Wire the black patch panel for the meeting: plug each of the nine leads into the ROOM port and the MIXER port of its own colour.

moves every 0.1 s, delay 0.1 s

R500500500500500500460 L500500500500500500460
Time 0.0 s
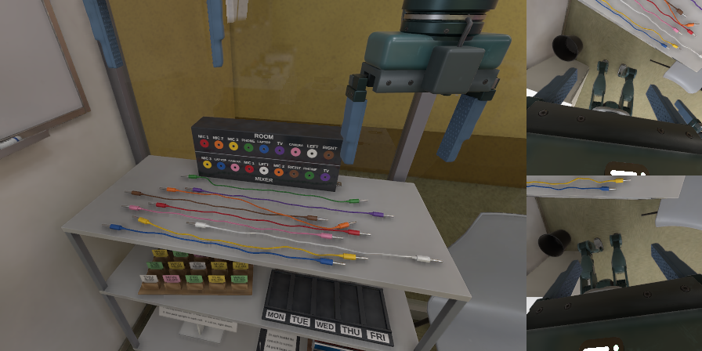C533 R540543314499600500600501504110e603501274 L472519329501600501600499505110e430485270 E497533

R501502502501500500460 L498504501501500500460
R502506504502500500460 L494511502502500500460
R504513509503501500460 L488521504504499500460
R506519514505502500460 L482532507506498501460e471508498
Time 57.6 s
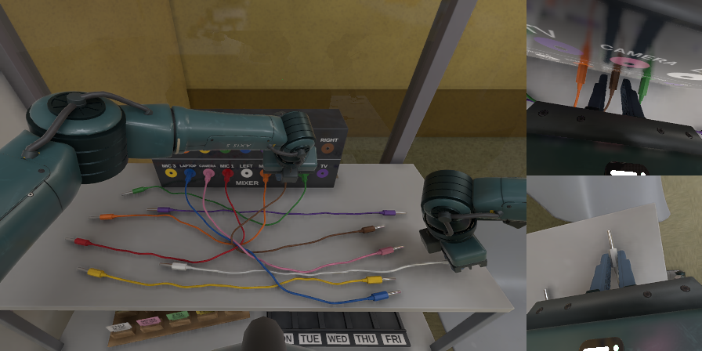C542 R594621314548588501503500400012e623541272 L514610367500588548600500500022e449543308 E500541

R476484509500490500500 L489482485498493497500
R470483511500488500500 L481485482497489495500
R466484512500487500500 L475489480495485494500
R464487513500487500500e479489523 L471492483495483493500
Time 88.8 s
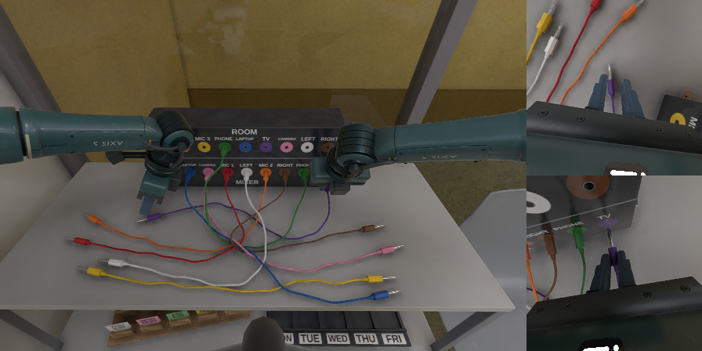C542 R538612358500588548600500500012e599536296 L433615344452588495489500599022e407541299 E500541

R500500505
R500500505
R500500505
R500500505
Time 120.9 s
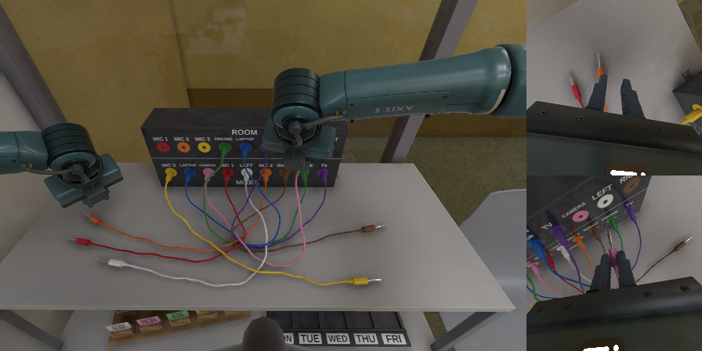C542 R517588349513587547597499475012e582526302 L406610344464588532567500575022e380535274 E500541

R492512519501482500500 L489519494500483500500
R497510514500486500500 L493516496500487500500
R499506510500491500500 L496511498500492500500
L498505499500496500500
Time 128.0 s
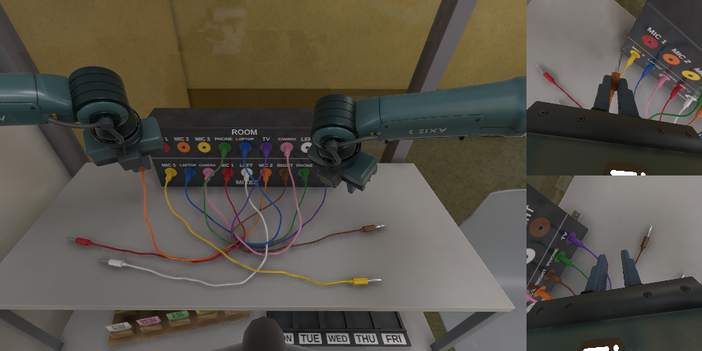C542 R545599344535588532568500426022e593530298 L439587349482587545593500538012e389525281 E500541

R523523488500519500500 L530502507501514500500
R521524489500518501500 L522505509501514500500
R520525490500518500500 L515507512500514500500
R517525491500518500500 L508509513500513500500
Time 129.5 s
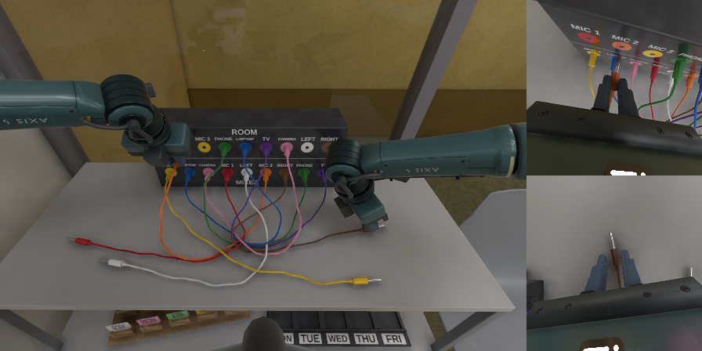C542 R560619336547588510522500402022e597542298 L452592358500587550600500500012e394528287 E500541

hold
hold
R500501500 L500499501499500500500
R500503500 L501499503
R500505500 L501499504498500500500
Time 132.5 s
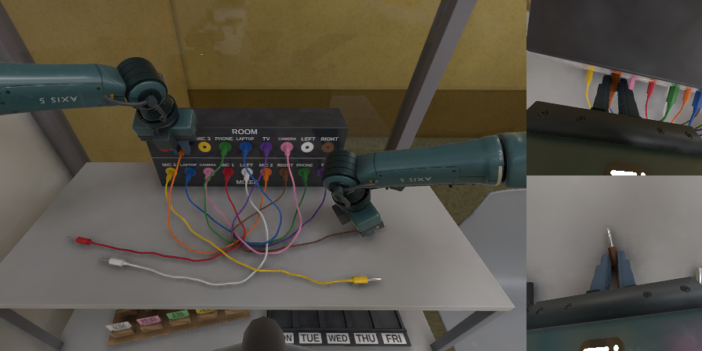C541 R560624336547587511522500402012e595545299 L453592369500590544600500500013e401528294 E500541

R500489502 L500500500
R500491501 L500500499
hold
hold
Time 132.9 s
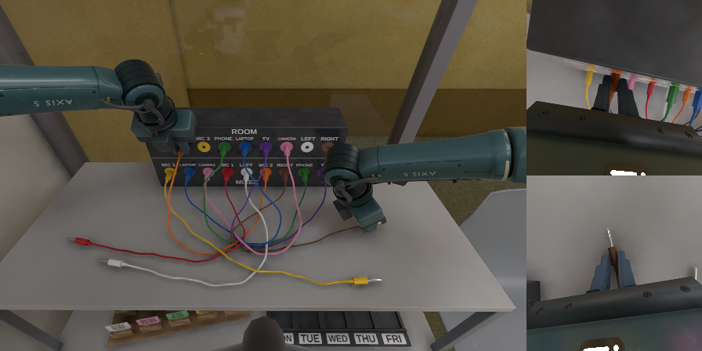C542 R560621335547588510522500402012e596543298 L452592368500588547600500500012e399528292 E500541

hold
L500501500501500500510
hold
hold
hold
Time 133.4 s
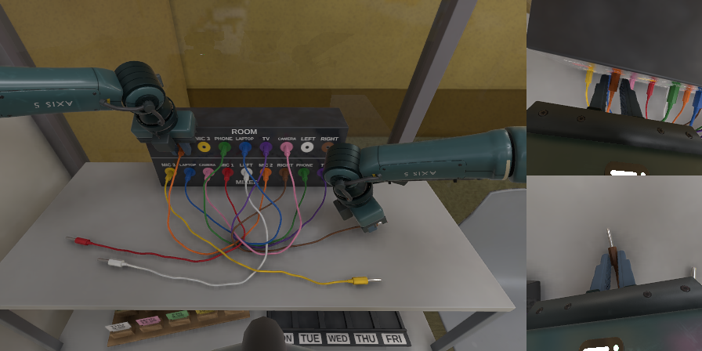C542 R560621335547588510522500402012e596543298 L453592368500588547600500500022e399528292 E500541

R500498500500499500500 L500497498
R500494501500496500500 L500492496
R498488502500492500500 L499486491500498500500
R496482504500488500500 L496481484500494500500
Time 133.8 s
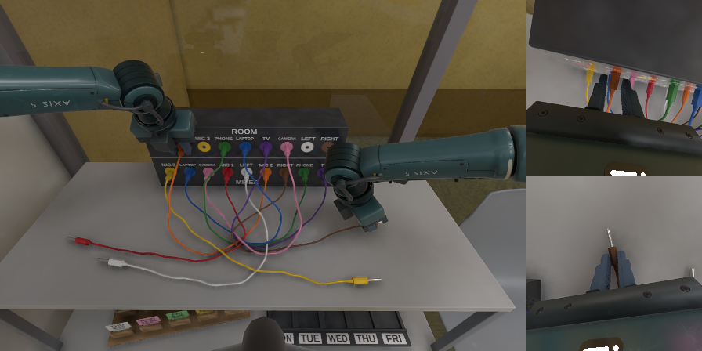C542 R560620336547588512524500403012e597542298 L453591367500588548600500500022e399528291 E500541

R493479506500485500500 L493480477500490500500
R490479508500484500500e499484499 L490484473500485500500
R488481509500483500500 L486491470500482500500
R486482509500483500500 L484498469500481501500
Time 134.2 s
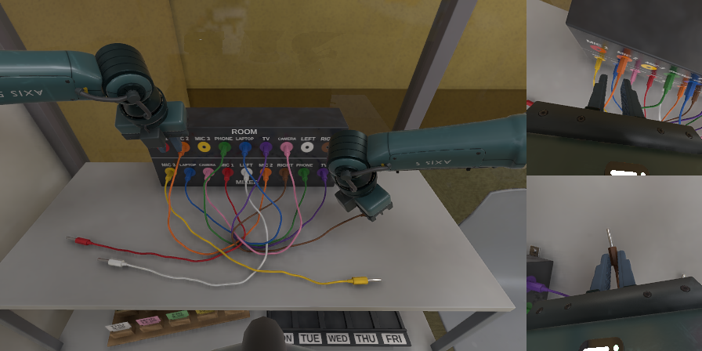C542 R557612338543588521543500410012e598537297 L450583359493588548599500514022e395523287 E500541

R486482509500483500500 L482503470500481501500
R486481510500482500500 L482507470499481500500e492497491
R487482510500483500500 L483511471499481500500e494498493
R487481509500483500500 L484516472500480500500
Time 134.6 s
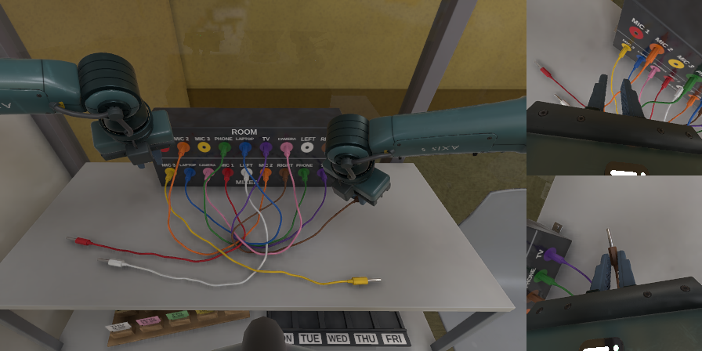C542 R551604342536588532565500424012e597532296 L443584345480588544591500541022e391522283 E500541

R486481509500483500500 L485521474500480500500
R486481509500483499500 L486524476500481500500
R486482509500483499500 L487525477500481500500
R486482509501483500500 L487526477499481500500
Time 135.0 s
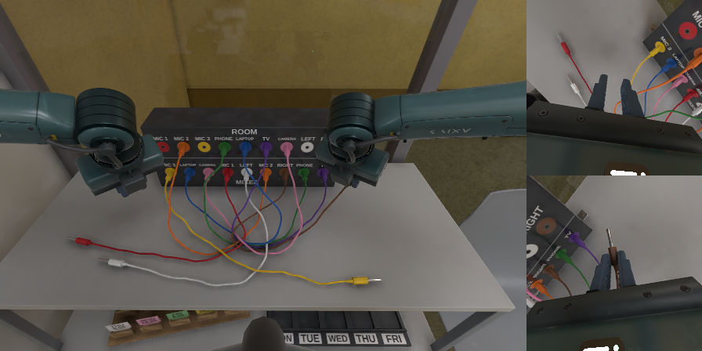C542 R545595347527587541584500446012e597527295 L436594333468588536573500568022e389525282 E500541

R488485509500483500500 L487527477499481500500
R490491510500483500500 L488526478500481500500
R493497512500483500500 L489526479500481500500
R496503512500483500500 L490525481500481500500
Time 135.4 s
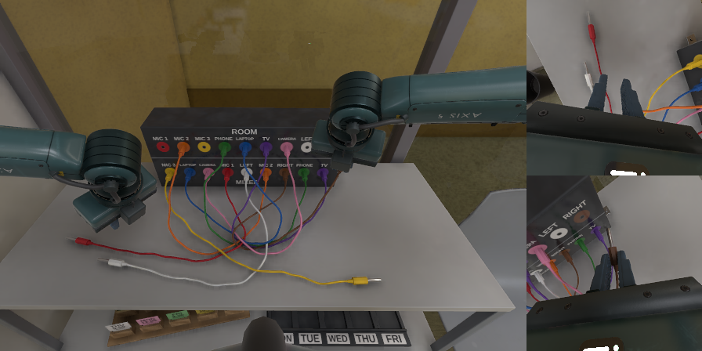C542 R540589350517587546594500466012e598526294 L431603324460588526554500584022e388529283 E500541

R498507512500483500500 L492524483500481500500e504510506
R498508511500484500500 L493523485500481500500
R498507509500486500500 L494520488500484500500
R499505507500490500500 L496515491500488500500
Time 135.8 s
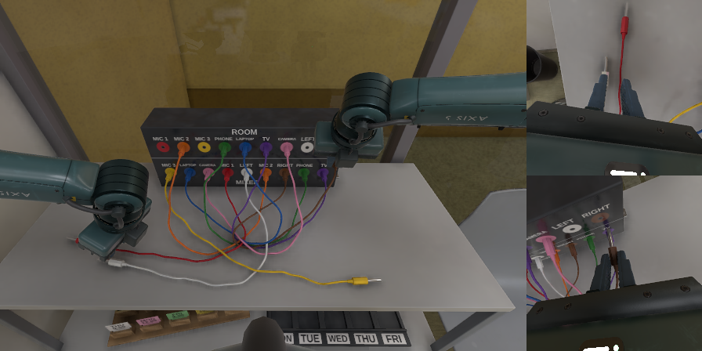C542 R539592355505587549599500490012e601529293 L427614317454588514529500596022e389534285 E500541

R499503504500494500500 L498508494500493500500
L499503498
hold
hold
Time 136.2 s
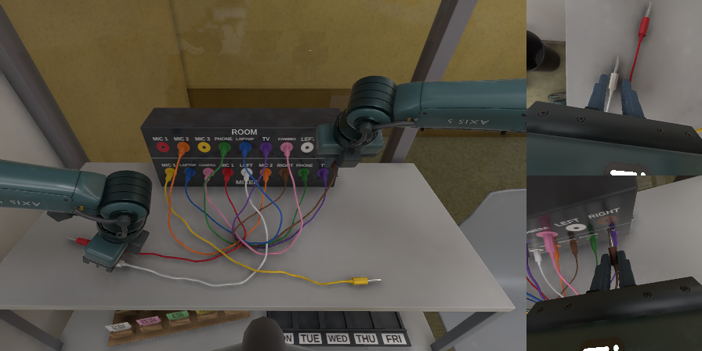C542 R538593357500587549600500500012e602530293 L426618314453588508517500599022e389537285 E500541

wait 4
L500499500
hold
hold
hold
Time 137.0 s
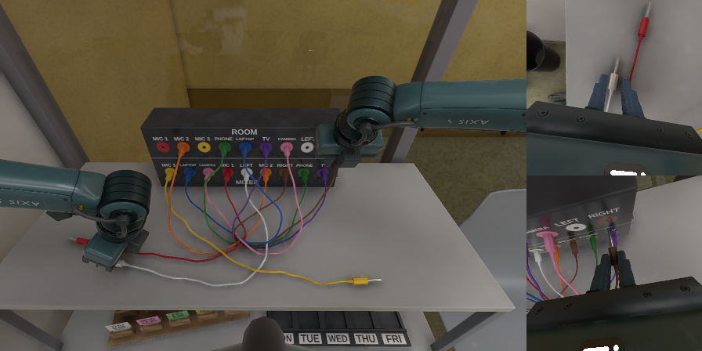C542 R538593357500587549600500500012e602530293 L426618314453588508517500598022e389537285 E500541

R500499501 L500502500
R500499503499500500500 L500504500
R500499505498500500500 L500505501
R500500505 L499505501
R501500505 L500506500
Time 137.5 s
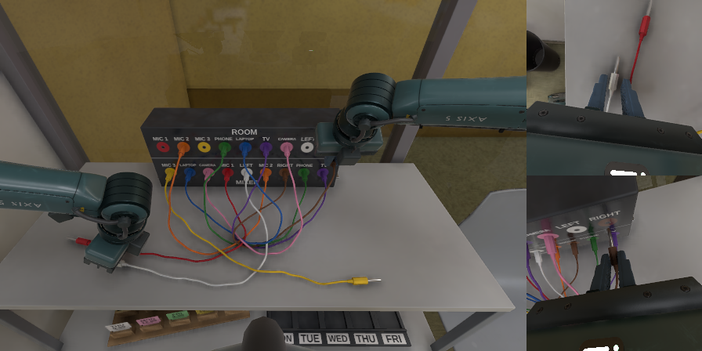C542 R538593358500588548600500500012e601530293 L426619314453588508517500598022e389537286 E500541

R501500504 L500506500
R500500504 L500506500
R500500504 L500506500
R500500505 L500506500
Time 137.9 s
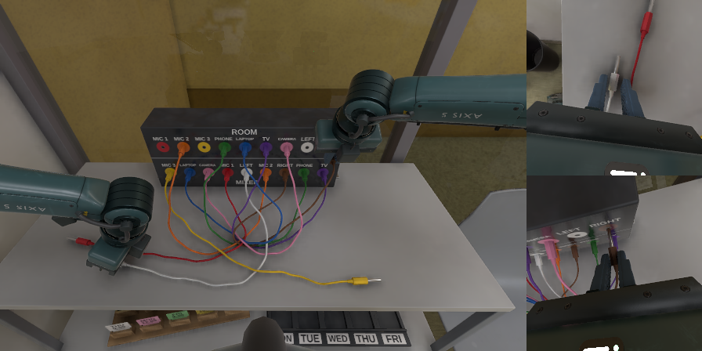C542 R538593360500588548600500500012e601530294 L426622314453588508517500598022e390539286 E500541

R500501505 L500505500
R500501503 L500504500
L500503500
R500501501
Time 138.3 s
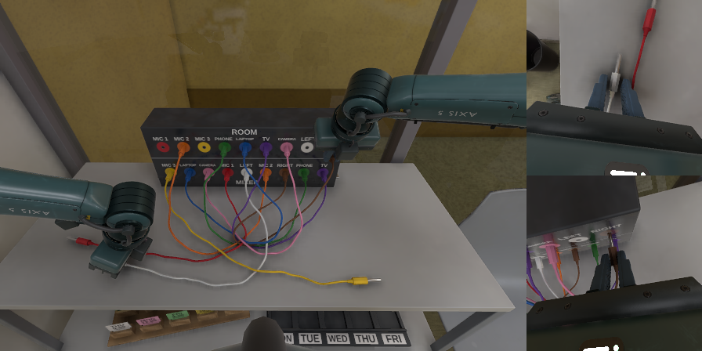C542 R538593362500588548600500500012e600530294 L426624315452588509517500598022e390540287 E500541

hold
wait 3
R500500505 L500502500499500500478
R500500511 L500501500
R500500515 L500500499
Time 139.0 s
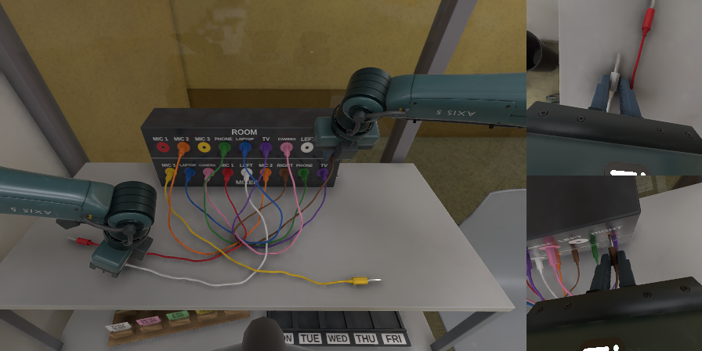C542 R538593363500588547600500500012e600530294 L426624315452587508517500598013e390540287 E500541

R500500517
R500500518
R500500522
R500500519
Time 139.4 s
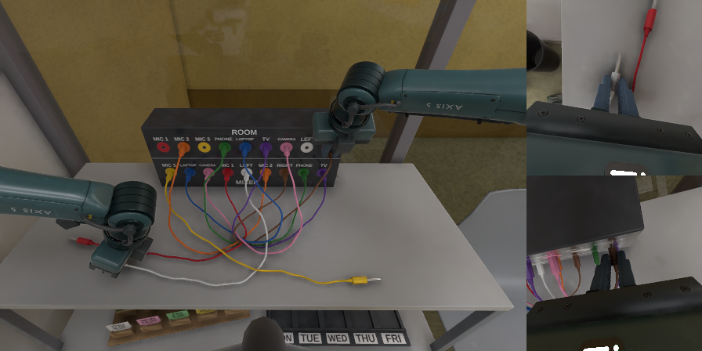C542 R538593368501589546600499500012e597531297 L426624315452588508517500598012e390540288 E500541

R500500512 L500500502
R500500507 L500495502
R500500501e504496497 L500489502
R500500500 L500491501
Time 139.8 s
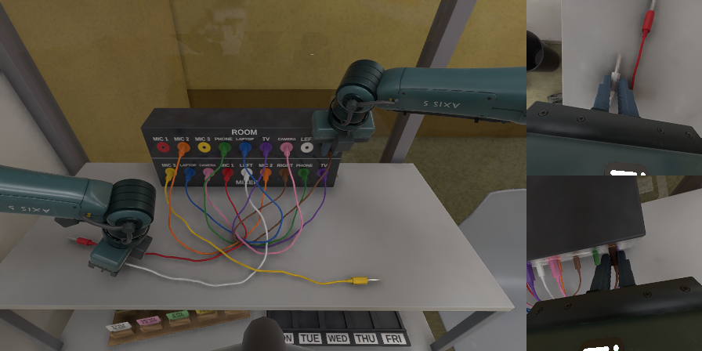C542 R538593368501589545600499500012e596531297 L426622315452588508517500598012e390539287 E500541

hold
hold
R499499501501500500510
hold
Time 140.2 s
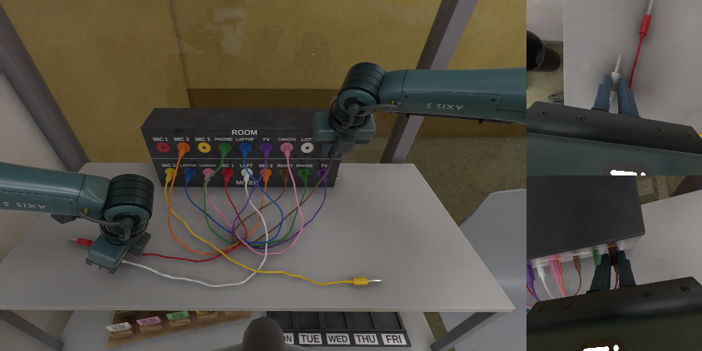C542 R538593367500588547600500500013e597530296 L426620315452588508517501598012e390538286 E500541

R500500500
hold
R501499499 L501498500
R500495497 L504492502500502500500
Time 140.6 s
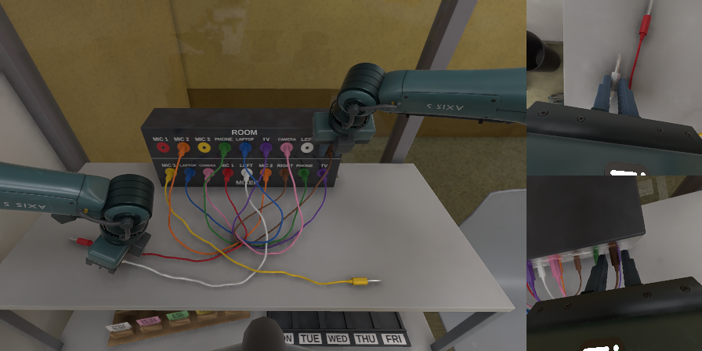C542 R538593367500588547600500500022e597530296 L426620315452588508517501598012e390538286 E500541

R501489494500501500500 L509483504500506500500
R503484488500504500500 L517470507500510500500
R507481481500508500500 L524460509500513500500
R512482475500513500500 L528457511500515500500e514475506
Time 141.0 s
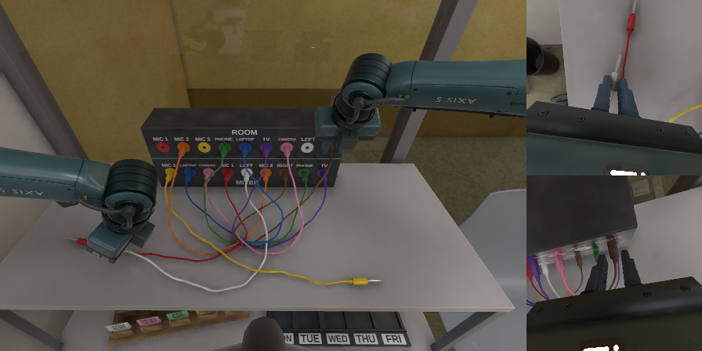C542 R539588363502588548600500496022e599528295 L431611317454588513528500596012e391535287 E500541

R516488472500517500500 L531460512500516500500
R519495471500519500500 L536468514500516500500
R520501471500519500500 L543476517500516500500
R521508472500519500500 L548483518500516500500
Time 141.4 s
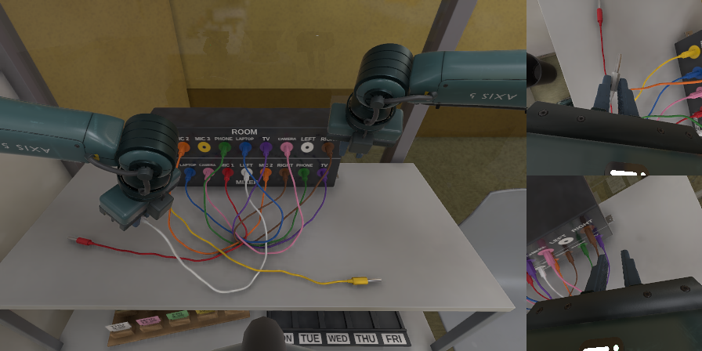C542 R547583350515588545595500468022e605524289 L448594323459588525552501585012e402524292 E500541

R521513473500519500500 L550486519500516500500
R520516473500519500500e508502494 L551487519500516499500
R520516473500519500500e508502494 L552487519500516499500
R520516473500519500500 L551487518500516500500
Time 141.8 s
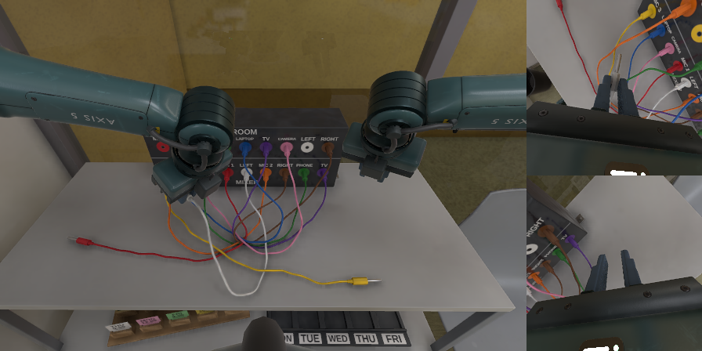C542 R555589340526588540584500446022e608525287 L467589331465588532568501573012e413521298 E500541

R520517473500519500500 L551488518501516500500
R519518472500520500500 L552491519501517499500e537495507
R519517472499520500500 L552494519500517499500e538499506
R519517473499519500500 L553497519500516499500
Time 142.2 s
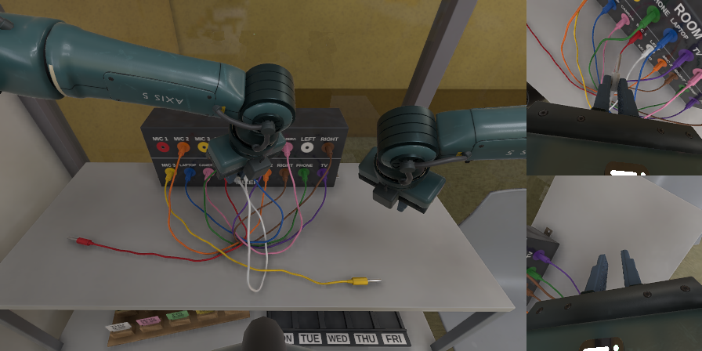C542 R565597327538588530562500422022e612529284 L492584340475588541586501552012e434519303 E500541

R519517473500519500500 L554500518500516500500
R519517472500519500500 L553501518501516500500
R518517473500519500500 L551501519501516499500
R516518476500519500500 L545506518500516499500
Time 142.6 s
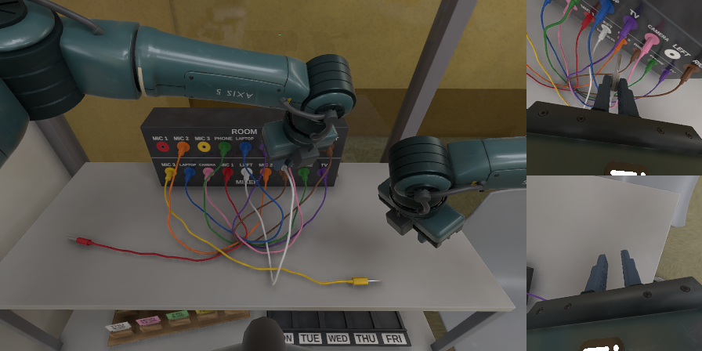C542 R572603316544588520541500409022e615532281 L512584346483588545594501533012e447522305 E500541

R513519479500519500500 L537512518500516499500
R511520482500519500500e502508499 L523516519501516500500
R510520485500518500500 L511517520501515500500
R507516489500514500500 L503513516500512499500
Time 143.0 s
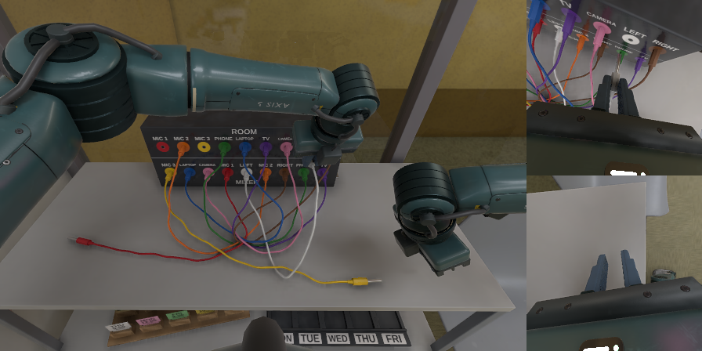C542 R577611308548588507514500401022e618536279 L525589354494588548599501510012e458528305 E500541

R504511492500509500500 L501509512500508499500
R502505496500505500500 L500504506500504500500
hold
R500500500
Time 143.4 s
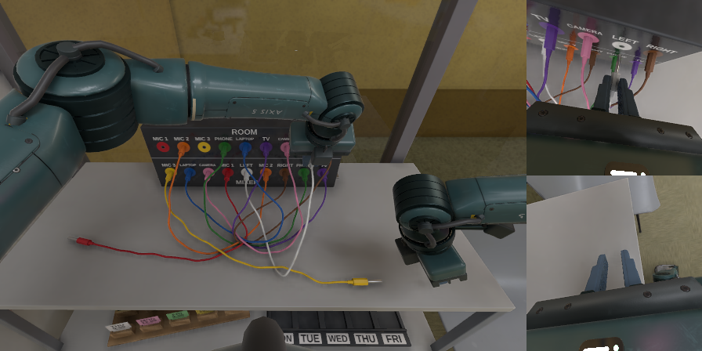C542 R579615305548588501502500400022e618539279 L526592358500588548600500500012e457531306 E500541

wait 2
L500499502
L500499505
L501499506
L501500505
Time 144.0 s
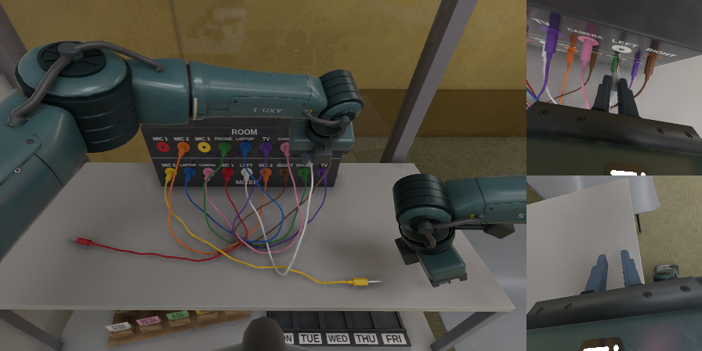C542 R579615305548588501502500400022e618539279 L526592360500588548600500500012e458532306 E500541

L500500505
L500500505
L500500505
L500500505
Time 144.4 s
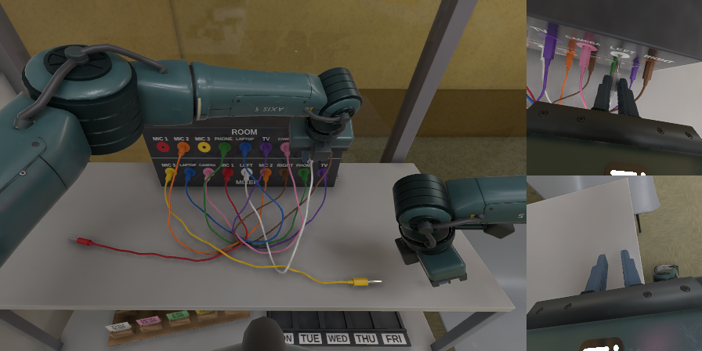C542 R579615305548588501502500400022e618539279 L526592362500588548600500500012e459532306 E500541

L500501505
hold
hold
hold
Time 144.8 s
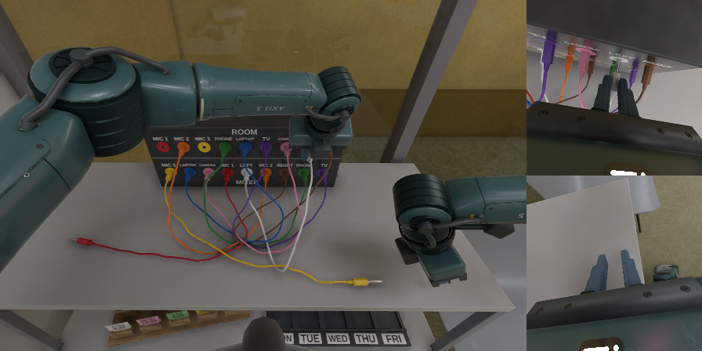C542 R579615305548588501502500400022e618539279 L526592363500588548600500500012e459533306 E500541

hold
L500501505
L500500510
L500500514
L500501518
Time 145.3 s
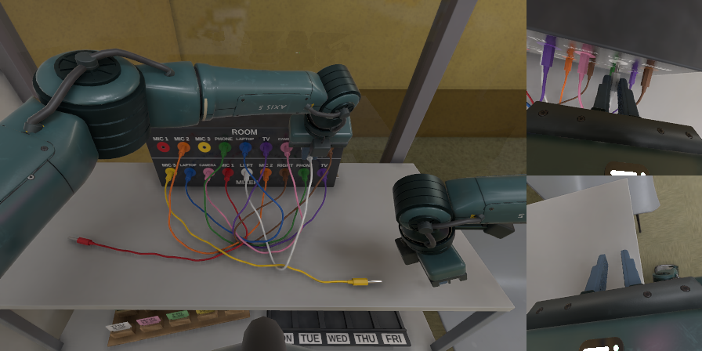C542 R579615305548588501502500400022e618539280 L526592365499588547600501500012e460533306 E500541

L500501519
L500501523
L500501521
L500501514
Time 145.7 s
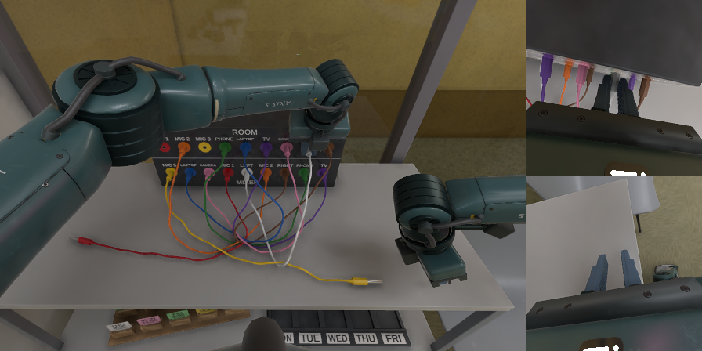C542 R579615305548588501502500400022e618539280 L526592369499589545600501501013e464535306 E500541

L500501507
L500501502
L500500500
hold
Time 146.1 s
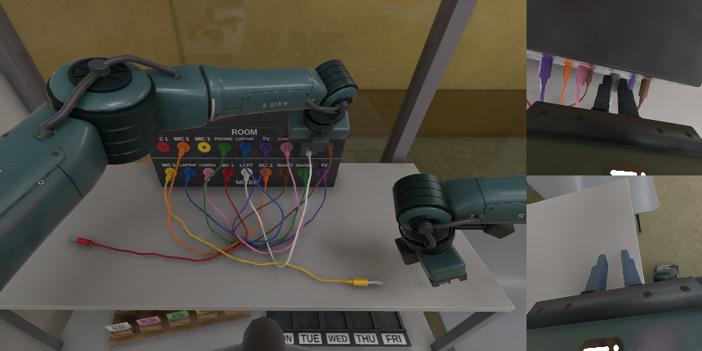C542 R579615305548588501502500400022e618539279 L526592368500588547600500500012e462535305 E500541

hold
L500500501501500500510
hold
hold
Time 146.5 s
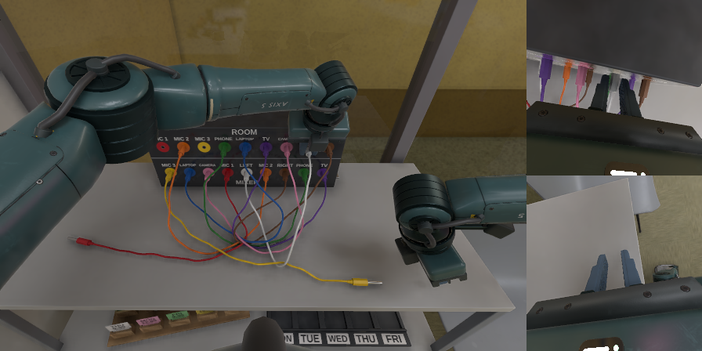C542 R579615305548588501502500400022e618539279 L526592369500588547600500500021e462535305 E500541

hold
L500499499
L500495497
L499490494
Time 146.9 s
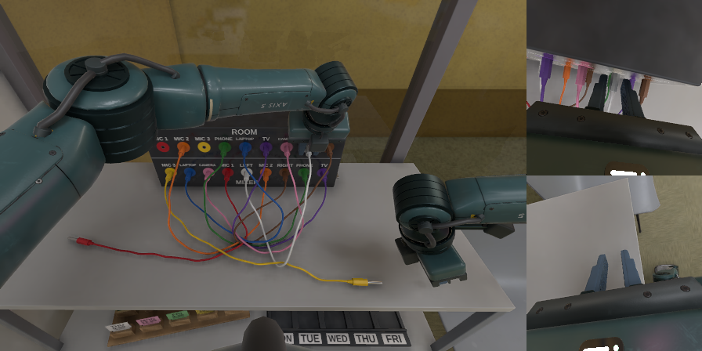C542 R579615305548588501502500400022e618539279 L526592368500588548600500500022e462535305 E500541

L491484489500498500500
L482481483500495500500
L470482479500491500500
L460487477500488500500
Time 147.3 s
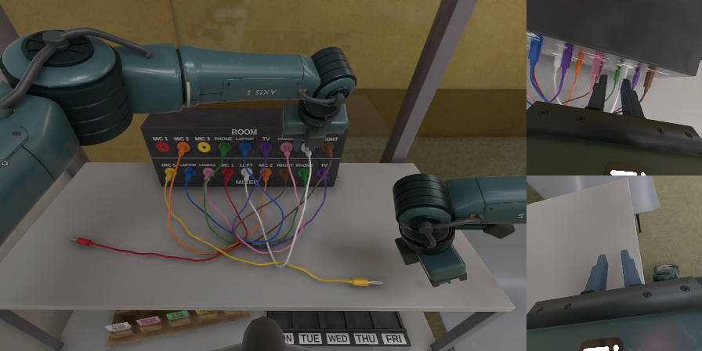C542 R579615305548588501502500400022e618539279 L521585363497588548600500505022e456529305 E500541

L453493479500487500500
L449497482500487500500
L447500484499487500500
L447501486499486500500
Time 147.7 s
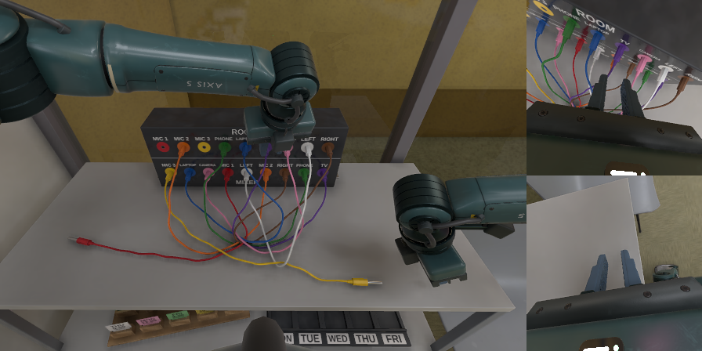C542 R579615305548588501502500400022e618539279 L501582354489587547597499523022e439523305 E500541

L446502487499486501500
L447503487500486501500
L447503487500486501500
L447502487500487500500
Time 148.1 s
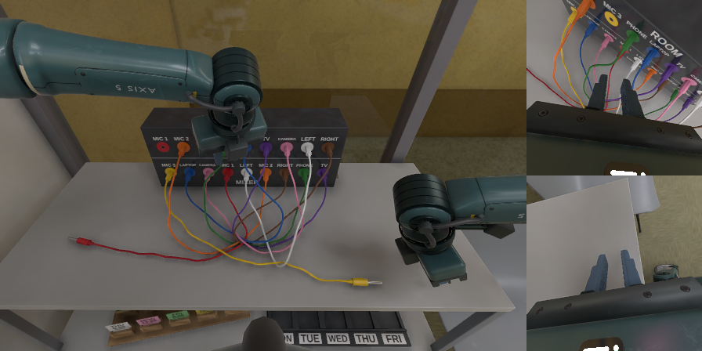C542 R579615305548588501502500400022e618539279 L479583348480588544591499542022e422521301 E500541

L447502487499487500500e462498482
L447502486499487500500e464498480
L447502486500486501500
L448503487500486501500
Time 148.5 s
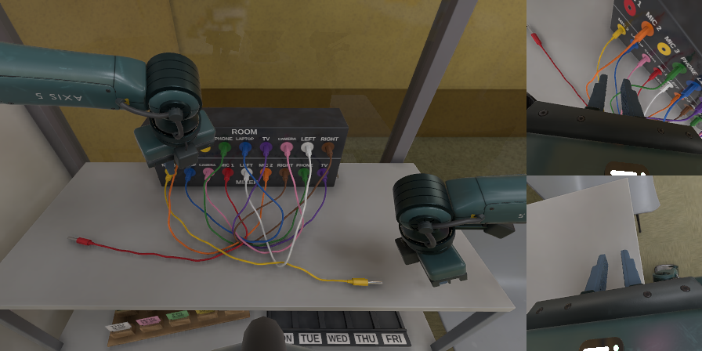C542 R579615305548588501502500400022e618539279 L456583342472588539581499559022e406520294 E500541

L453508488500487500500
L459514489499487500500
L464521490499487500500
L468524491500487500500
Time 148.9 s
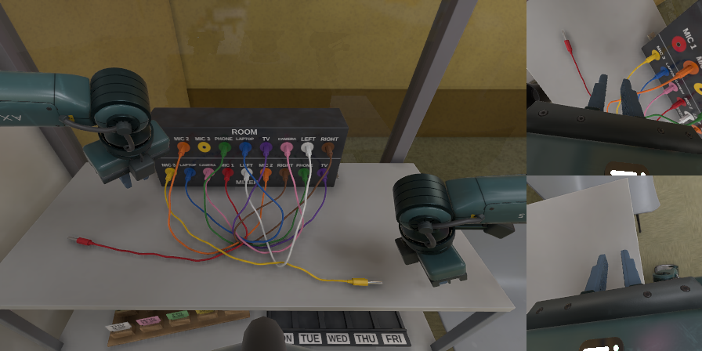C542 R579615305548588501502500400022e618539279 L437588337465588532568500574022e393524285 E500541

L469526492500487501500
L470527492500487501500
L470527492500486500500e489511491
L471526491500487500500e490510491
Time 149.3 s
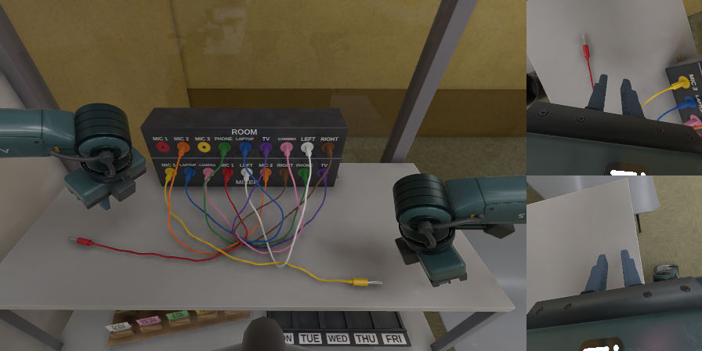C542 R579615305548588501502500400022e618539279 L423599333459588525552500585022e386530281 E500541

L471526491500487500500e490511491
L471527491500487500500
L471527492500487500500
L473525492500488500500
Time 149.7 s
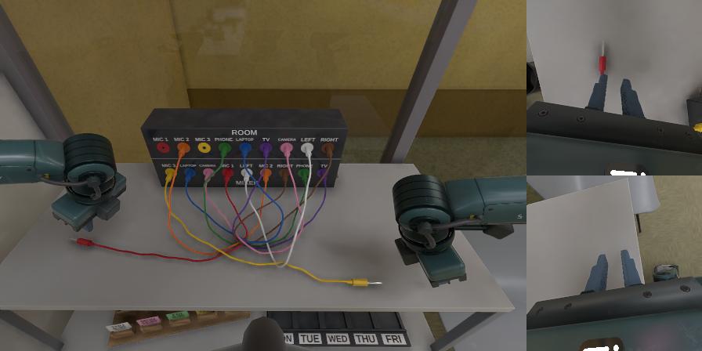C542 R579616305548588501502500400022e618539279 L411611329455588516534500594022e382535277 E500541

L479519494500491500500
L486513496500494500500
L493506498
L497502499500499500500
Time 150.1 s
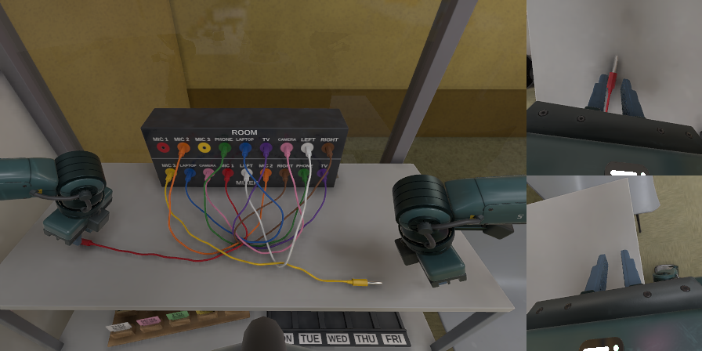C542 R579616305548588501502500400022e618539279 L403619327453588511523500597022e380539274 E500541

hold
hold
hold
L501502500
L501504500
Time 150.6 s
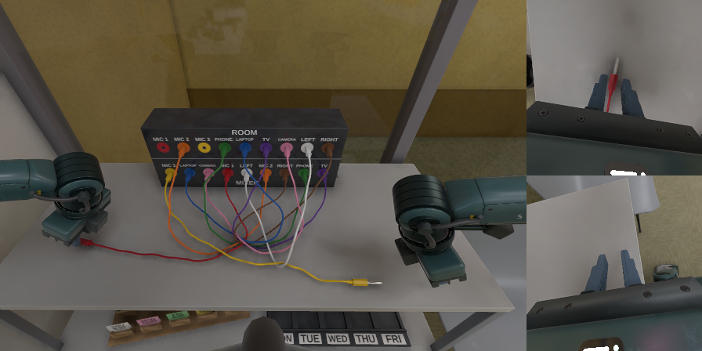C542 R579616305548588501502500400022e618539279 L402619327453588511522500597022e379539274 E500541

L500506500
L500506501
L500506500
L500506500
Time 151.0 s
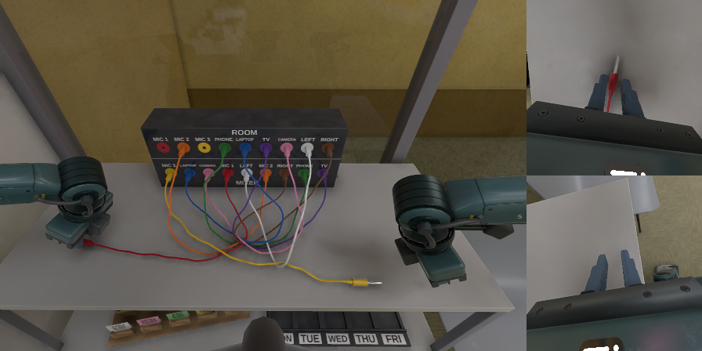C542 R579616305548588501502500400022e618539279 L402621327453588511522500597022e380540274 E500541

L500506500
L500506500
L500505500
L500505500
